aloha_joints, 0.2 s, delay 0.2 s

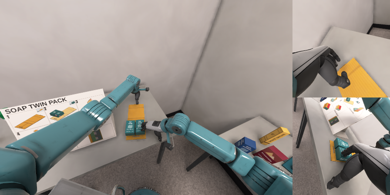R joints 50 19 -69 100 49 -57 -4, 411 54 47, 3 6 -100, 30 95 7, 96, tips 15 -12 123, 21 106 124, 5 106 126. L joints 63 8 -32 42 19 -75 33, 643 207 44, -28 -8 -96, -92 -28 29, 26, tips 16 -18 106, 16 -75 108, 6 -44 74. Torso joints 322. Base. Head 14 43. Camera 143 19 584, 71 17 -68, 23 -97 0
[1.093, 0.133, -0.555, 0.742, 0.336, -1.317, 0.572, 0.27, 0.016, -0.018, 0.106, 0.016, -0.075, 0.108, 0.006, -0.044, 0.074, 0.873, 0.337, -1.211, 1.743, 0.860, -0.991, -0.062, 1.00, 0.015, -0.012, 0.123, 0.021, 0.106, 0.124, 0.005, 0.106, 0.126, 0.322, 0.000, 0.000, 0.000, 0.236, 0.748]

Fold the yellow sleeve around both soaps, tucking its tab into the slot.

[1.144, 0.105, -0.545, 0.558, 0.352, -1.224, 0.513, 0.27, 0.016, -0.019, 0.107, 0.016, -0.075, 0.107, 0.006, -0.044, 0.075, 0.879, 0.326, -1.219, 1.720, 0.860, -1.012, -0.058, 1.00, 0.015, -0.012, 0.123, 0.021, 0.106, 0.124, 0.002, 0.103, 0.127, 0.322, 0.000, 0.000, 0.000, 0.235, 0.748]
